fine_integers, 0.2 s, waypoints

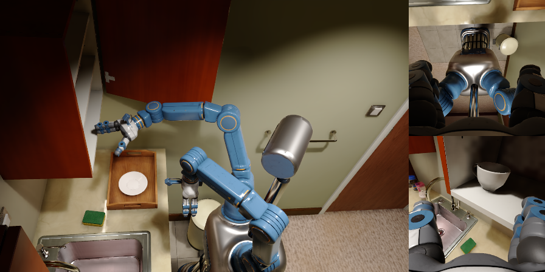R 600 -270 510, 83 52 -17, 54 -84 5, 115, tips 0 -72 116, 15 71 117, -15 71 118. L 308 -35 451, 0 0 -100, 0 -100 0, 115, tips 0 72 116, 15 -71 117, -15 -71 117. Camera 472 614 1532, -18 -65 -74, -98 14 13
59978,-27040,50980,-20822,-6628,-17780,11460,0,-7158,11574,1490,7070,11705,-1549,7072,11775,30811,-3452,45077,31411,-1,13,11460,0,7198,11557,1519,-7067,11728,-1521,-7067,11728

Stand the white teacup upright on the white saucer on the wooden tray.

64061,-27599,51136,-20476,-6617,-17452,11460,0,-7174,11582,1490,7081,11697,-1549,7061,11781,30775,-3446,45089,31414,-1,-1,11460,0,7198,11557,1519,-7067,11728,-1521,-7067,11728
